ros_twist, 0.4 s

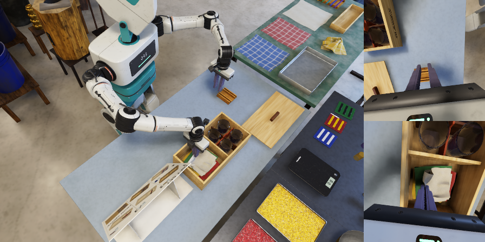R 572 -171 63, 9 -2 -100, 97 -23 9, 3. L 484 221 158, 1 0 -100, -98 21 -1, 22. Base. Camera 757 -686 1211, -26 48 -84, 85 53 4

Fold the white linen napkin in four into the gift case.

right_twist: {linear: {x: -0.020, y: 0.002, z: -0.013}, angular: {x: 0.01, y: 0.04, z: 0.00}}
right_gripper: {position: 0.000}
left_twist: {linear: {x: 0.000, y: 0.000, z: 0.000}, angular: {x: 0.00, y: 0.00, z: 0.00}}
left_gripper: {position: 0.022}
cmd_vel: {linear: {x: 0.000, y: 0.000}, angular: {z: 0.000}}
